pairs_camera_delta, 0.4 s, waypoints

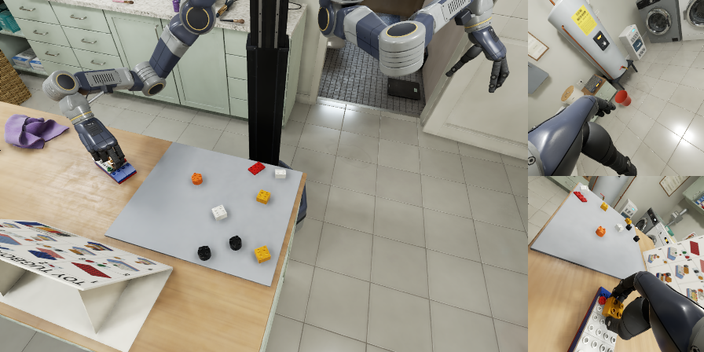R -456 -49 883, -6 69 73, 76 50 -41, 26, tips 14 25 124, 23 65 125, 6 66 125, -10 42 56, -22 42 51. L 594 -275 831, -2 65 76, -76 -50 41, 96, tips 15 12 123, 21 -106 124, 4 -106 125, -13 -107 122, -28 -104 102. Base. Camera 702, 2 -65 -76

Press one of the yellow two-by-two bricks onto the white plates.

R: position x=+1 y=+11 z=+14 rotation rx=+0.3 ry=-0.1 rz=+0.1 grip=-15 thumb thumb_x=+3 thumb_y=+24 thumb_z=-7 index index_x=-2 index_y=-12 index_z=-4 middle middle_x=+0 middle_y=-10 middle_z=-4 ring ring_x=+0 ring_y=+0 ring_z=+0 little little_x=+0 little_y=+0 little_z=+0 | L: position x=+1 y=+0 z=+0
